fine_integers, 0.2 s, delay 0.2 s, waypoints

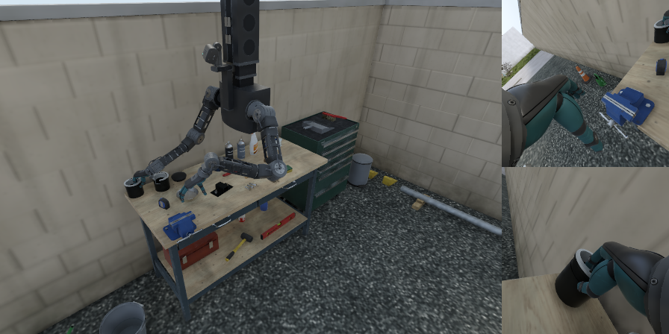R 635 -351 990, 19 -21 -96, 66 -70 29, 10, tips 16 34 124, 22 58 125, 3 59 125, -12 70 121. L 537 265 1213, 0 -1 -100, -93 37 0, 96, tips 15 12 123, 21 -106 124, 4 -106 125, -13 -107 122. Base. Camera 1060 1344 2096, -55 -65 -52, -76 65 0
63480,-35066,99043,26635,10576,1463,994,1645,3353,12356,2242,5824,12548,345,5868,12511,-1224,6951,12141,53749,26486,121251,17568,-26011,108,9600,1505,1198,12309,2110,-10565,12424,397,-10618,12530,-1255,-10691,12154,0,0,0

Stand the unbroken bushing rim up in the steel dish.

63480,-35066,109043,26540,10604,1546,0,1864,6331,10970,1989,3827,11660,406,4908,12037,-1233,6559,12038,53828,26358,121314,17571,-26015,121,9600,1504,1197,12309,2111,-10565,12424,396,-10618,12530,-1256,-10691,12154,-17,1,-1
